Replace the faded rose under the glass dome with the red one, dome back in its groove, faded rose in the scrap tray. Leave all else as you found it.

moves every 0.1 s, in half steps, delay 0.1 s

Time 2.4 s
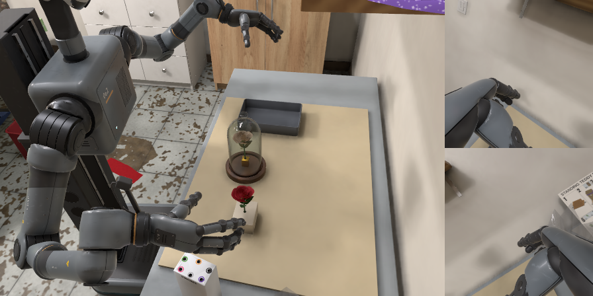C544 R485646356565535568573499431096t517487622i529606624m506607625r482607621e371687363 L521635513541551424413499451096t517513622i529394624m506393625r482393621e423669575

hold
B495500497
B482500491
B466501483
B455501476
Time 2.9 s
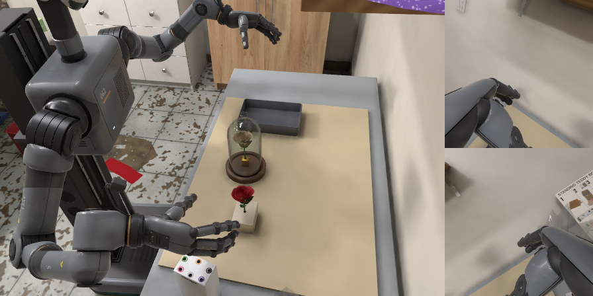C544 R480647355565535567572499430096t517487622i529606623m506607625r482607621e367687364 L518636512540551424412498453096t517513622i529394623m506393625r482393621e421669575

R487494498 B453501476
L498498499 B459501480
R508504502 L508504502 B471500486
hold
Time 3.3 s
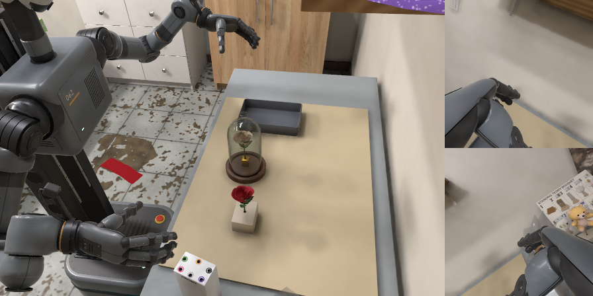C544 R451646351570535562566499425096t517487622i529606623m506607625r482607621e341686367 L501635504535551421409499459096t517513622i529394623m506393625r482393621e410669574

hold
hold
hold
hold
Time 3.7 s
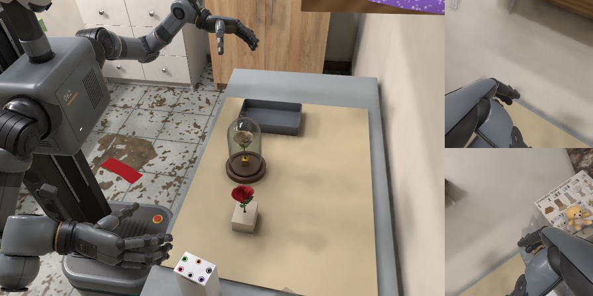C544 R451647351570535562566499425096t517487622i529606623m506607625r482607621e337687368 L501636504535551421409499459096t517513622i529394623m506393625r482393621e408669574

L496498500
hold
hold
hold
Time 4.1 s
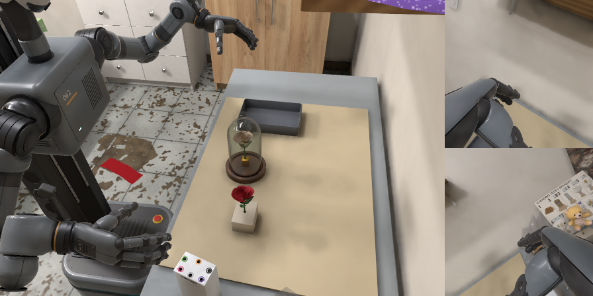C544 R451647351570535562566499425096t517487622i529606623m506607625r482607621e337687368 L500635504535551421409499459096t517513622i529394623m506393625r482393621e408669574

hold
hold
Lr500502501
Lr502525501
Lr505554485
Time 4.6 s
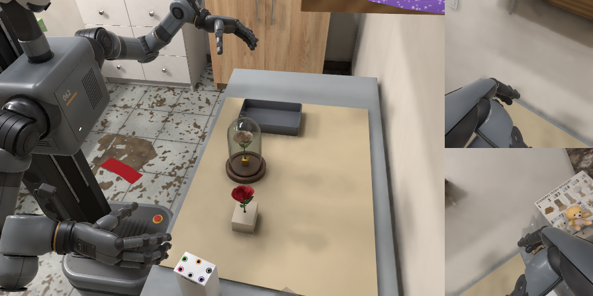C544 R451646351570535562566499425096t517487622i529606623m506607625r482607621e337687368 L500635504535551421409499459096t517513622i529394623m506393625r482393621e408669574

Lr505560459
Lr502540447
hold
hold
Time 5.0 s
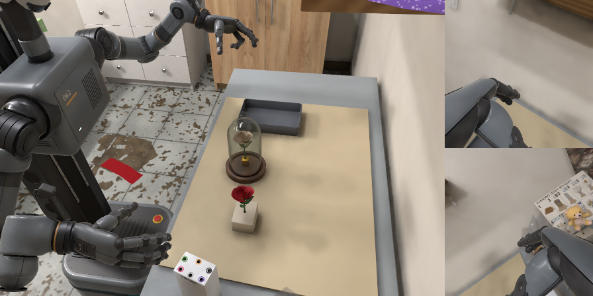C544 R451646351570535562566499425096t517487622i529606623m506607625r482607621e337687368 L500635504535551421409499459096t517513622i529394623m506393625r487458585e408669574

Lr500500495
L499500497t500497501i500503501m500503500
L501504485504502500500t500492502i499508501m500509500
L504508470510506503500t500488502i499511501m500512500
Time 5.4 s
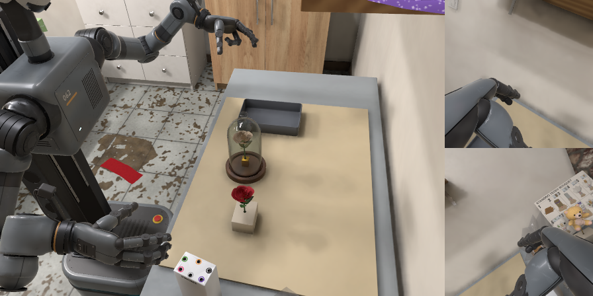C544 R451646351570535562566499425096t517487622i529606623m506607625r482607621e337687368 L500635504535551421409499459096t517513622i529395624m506394625r487460567e408669574

L505512455516510504500t500490501i499512500m500512500
L505516440520512505500t500489500i499511500m500512500
L505518427524514505500t500490500i499511500m500512500e564464485
L507520419529516505500t500490500i500505500m500505500e573464474
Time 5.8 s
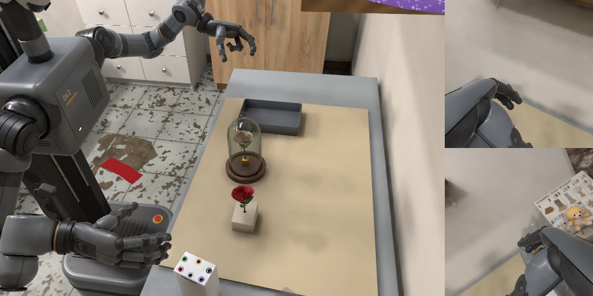C544 R451646351570535562566499425096t517487622i529606623m506607625r482607621e337687368 L501638495528560425406501465074t517499624i528409625m506408625r487460567e415664574

L507522414529518505500t500496500i500504500m500505500e576464464
L508522412528518507500t500497500e576466455
L507522414528518507500i500502500e574470446
L506520418527516505500t500487499i499507500m500507499r500500498e568474440
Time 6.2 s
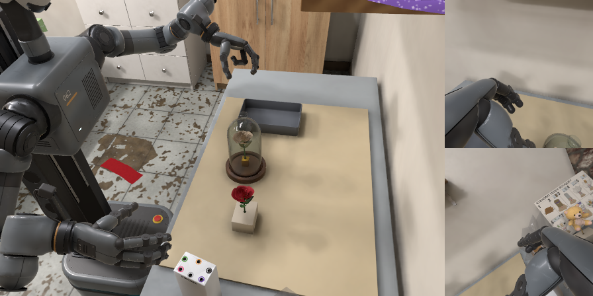C544 R451646351570535562566499425096t517487622i529606623m506607625r482607621e337686368 L503644475514577438402501480058t517491624i527416625m506417625r487460567e435655563

L505518428524514505500t500500499i500501500m500501500r500500499
L504514439520512505500t500490499i500505499m500504499r500500498
L504510457514508503500t500505500i500497500m500496500r500500501
L502508474509506500500t500504500
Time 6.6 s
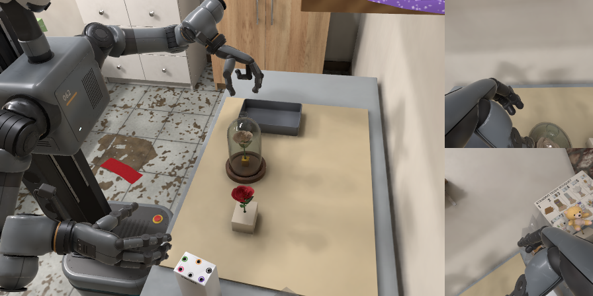C544 R451647351570535562566499425096t517487622i529606623m506607625r482607621e337686368 L503648462506586450401500489049t517485623i527420625m506420624r487460566e444651554

L499504488
hold
hold
hold
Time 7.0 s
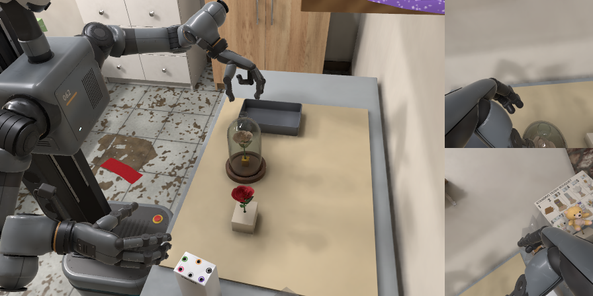C544 R451646351570535562566499425096t517487622i529606624m506607625r482607621e337686368 L503649458504588453400500492056t517489623i527418625m506417624r487460567e446650551

L501500498t500498501
L496504489t500494501i500505500m500505501
L493508479t500494500
L493514470i500505500
L495520466t500496500i499505500m500505500
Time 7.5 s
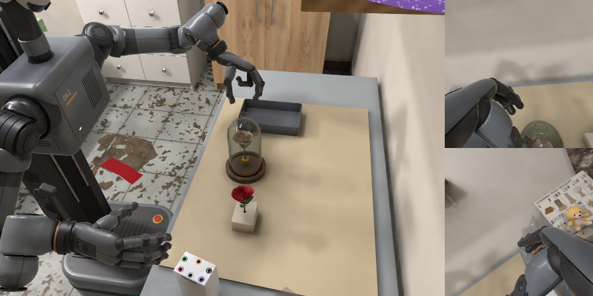C544 R451646351570535562566499425096t517487622i529606623m506607625r482607621e337686368 L503650456504588453400500492048t517485624i526421625m506420625r487460567e447650550

L496524471t500497500i500505500m500506500
L497526479t500497500i499506500m500506500
L497524483t500496500i499506500m500506500e500516487
L499520488t500496500i499506500m500506500
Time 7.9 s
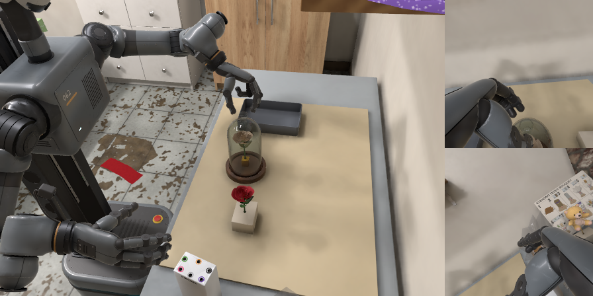C544 R451647351570535562566499425096t517487622i529606623m506607625r482607621e337686368 L502655450504588453400500492038t517481624i526427625m506426625r487460567e448651547

L501510494t500496500i499506500m500506500
Lt500495500i499506500m500506500
Lt500495500i499506500m500506500
Lt500495500i499506500m500506500
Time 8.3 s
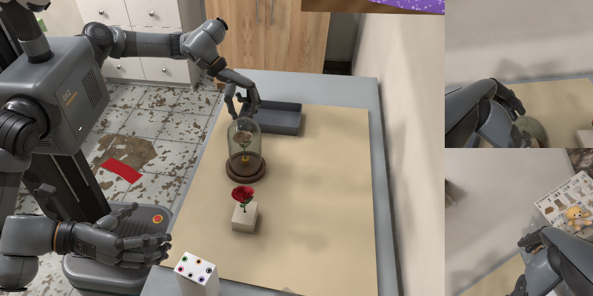C544 R451647351570535562566499425096t517487622i529606623m506607625r482607621e337686368 L502658448504588453400500492026t517476624i525434625m506434625r487460567e448653545

Lt500495500i499506500m500506500
Lt500498499i500502499m500502499
Rr501492501 Lt500495498i500502498m500502498r500499498
Rr503463497 Lr500500497
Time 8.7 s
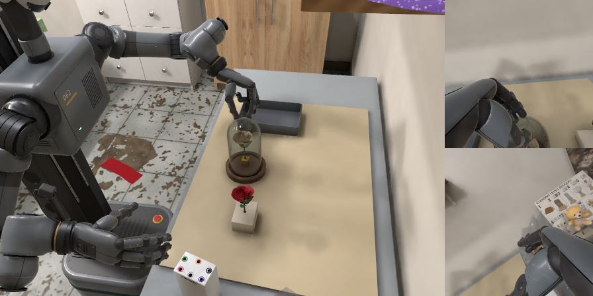C544 R451646351570535562566499425096t517487622i529606623m506607625r482607621e337686368 L502658448504588453400500492020t517474624i525438625m506438625r487460567e448653545

Rr505438472 Lt500495499i500502499
Rr504446451 Lr500500497
Rr502472455
Rr500493475
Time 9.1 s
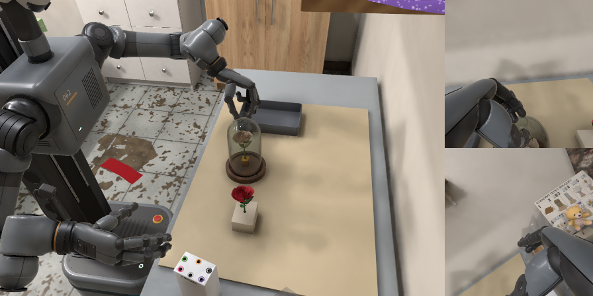C544 R451647351570535562566499425096t517487622i529606623m506607625r487546596e337686368 L502658448504588453400500492019t517473623i525438624m506437625r487460564e448653545

hold
Rr500500494
Lt501488497i499507498m500506497
Lt502479494i499511497m500511496r500499498
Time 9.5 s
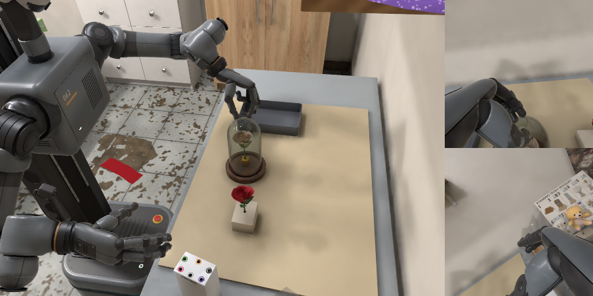C544 R451647351570535562566499425096t517487622i529606623m506607625r487540569e337686368 L502658448504588453400500492019t517473623i525438624m506437625r487459562e448653545

Lt503474491i499513495m500513494r500500497
Li499513496m500512495r500500497
Lm500513494r500499497
L499494502i499513496m500513495r500499498
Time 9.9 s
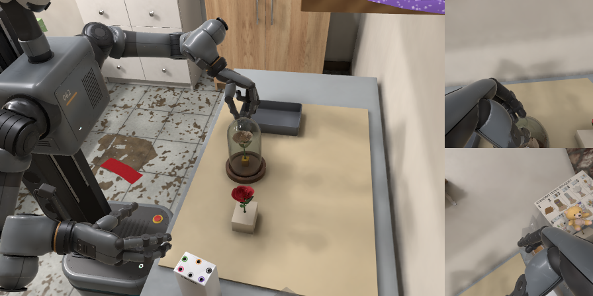C544 R451647351570535562566499425096t517487622i529606623m506607625r487540567e337686368 L502658448504588453400500492017t517471623i525439624m506438624r487459559e448653545

L499482502r500499498
L500466500
L498452499
L497434501
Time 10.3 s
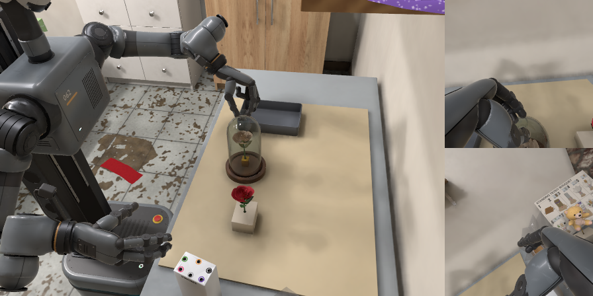C544 R451647351570535562566499425096t517487622i529606623m506607625r487540567e337686368 L502655448504588453400500492017t517472623i525439625m506438625r487458557e449652545

L499414502e521462477
L499400502
L498394499
L500394500
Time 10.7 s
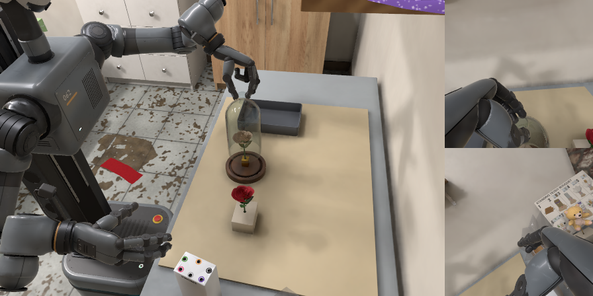C544 R451647351570535562566499425096t517487622i529606623m506607625r487540567e337686368 L502638448504588453400500492016t517472623i525439625m506438625r487458557e453644541

L500398500
L510414498e513450469
L528436494
L551460488
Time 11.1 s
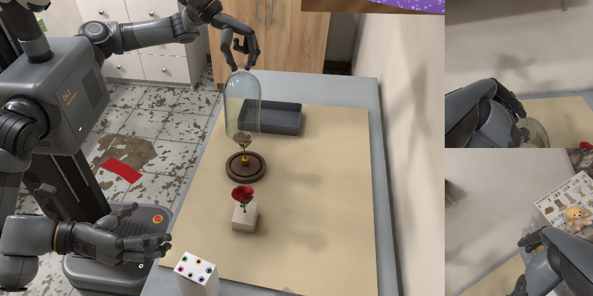C544 R451646351570535562566499425096t517487622i529606623m506607625r487540567e337686368 L503617448504588453400500492016t517471623i525439625m506438625r487458557e457631535

L575480480
L589500475
L593518475
L587538479e506506461
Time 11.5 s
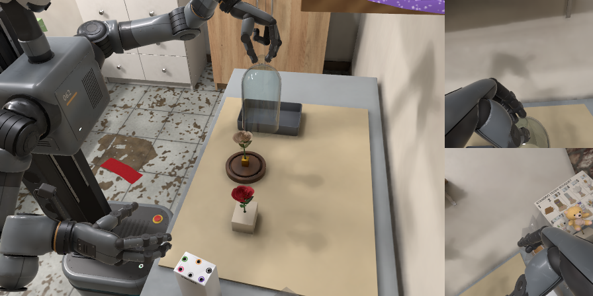C544 R451646351570535562566499425096t517487622i529606623m506607625r487540567e337686368 L518612444503588453400499492016t517472623i525439625m506438625r487458557e459625527

L572562482e505526471
L554582487
L541594489
L530596493
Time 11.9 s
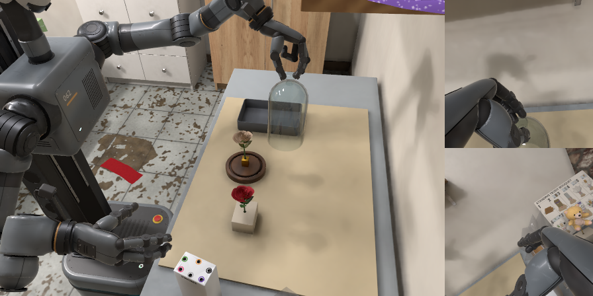C544 R451647351570535562566499425096t517487622i529606623m506607625r487540567e337687368 L534625440503588453400499492016t517472623i525439625m506438625r487458557e460628521

L518598496
L507590499e493554510
L502582501
L500566500
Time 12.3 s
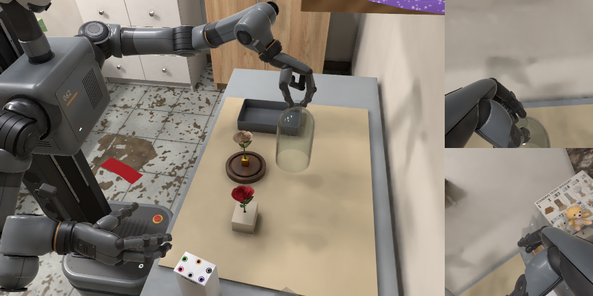C544 R451647351570535562566499425096t517487622i529606623m506607625r487540567e337687368 L538646438504588453400500492016t517472623i525439625m506438625r487458557e459639522

L497546501
L497528501
L500518500
L500514500
